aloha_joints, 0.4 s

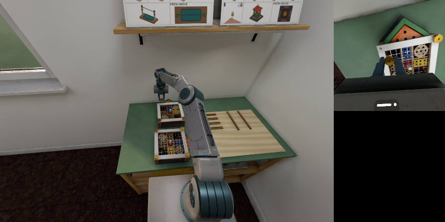R joints 4 69 45 45 -42 78 -149, 748 134 152, 0 1 -100, -8 -100 -1, 25. Torso joints 560. Base. Camera 4 144 773, 69 -5 -72, -7 -100 0
[0.075, 1.203, 0.790, 0.786, -0.739, 1.354, -2.593, 0.22, 0.560, 0.000, 0.000, 0.000]

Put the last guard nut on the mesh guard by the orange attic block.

[-0.037, 1.303, 0.786, 0.554, -0.757, 1.427, -2.729, 0.12, 0.560, 0.000, 0.000, 0.000]
